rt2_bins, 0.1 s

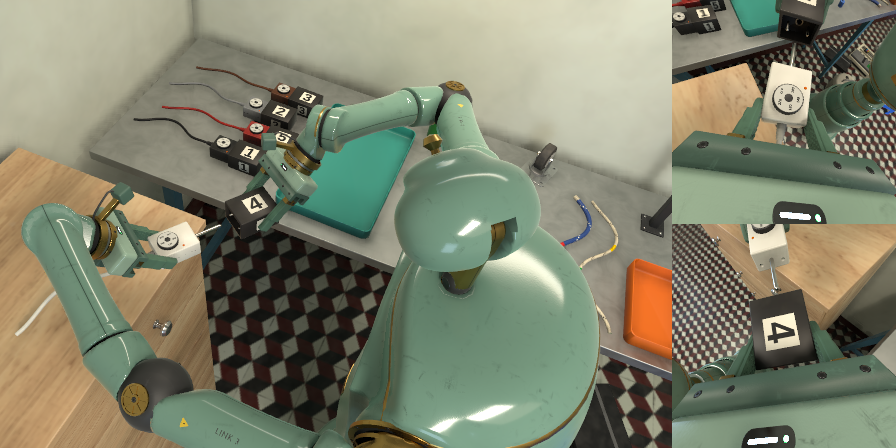R 426 -197 242, 40 57 -72, 82 -57 0, 65. L 535 -43 245, -41 -58 -71, -82 58 0, 54. Camera 136 429 1092, 13 -61 -78, -93 -35 12

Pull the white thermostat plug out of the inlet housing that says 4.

0 131 122 128 128 128 123 128 128 128 128 128 128 128 152
